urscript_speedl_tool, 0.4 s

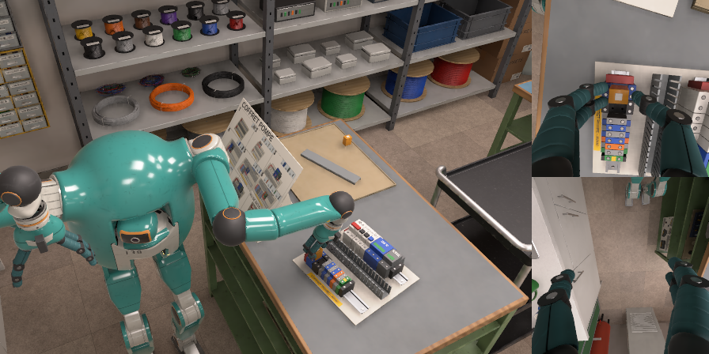R -420 830 624, 0 100 0, 89 0 45, 126, tips 0 -75 146, 12 74 147, -12 74 147. L 182 1139 943, -15 97 17, 79 1 62, 32, tips 0 24 145, 12 -25 146, -12 -25 146. Base. Camera 1215, 1 67 74, 100 -2 0

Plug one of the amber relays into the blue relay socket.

speedl(in_tool([0.000, 0.000, 0.000, 0.00, 0.00, 0.00]), a=5) # right
rq_move(0) # right
set_thumb([0.000, 0.000, 0.000]) # right
set_index([0.000, 0.000, 0.000]) # right
set_middle([0.000, 0.000, 0.000]) # right
speedl(in_tool([0.097, 0.176, -0.086, -0.08, -0.06, 0.04]), a=5) # left
rq_move(172) # left
set_thumb([0.000, 0.008, 0.000]) # left
set_index([0.000, -0.007, 0.000]) # left
set_middle([0.000, -0.007, 0.000]) # left
set_base([0.000, 0.000, 0.000])
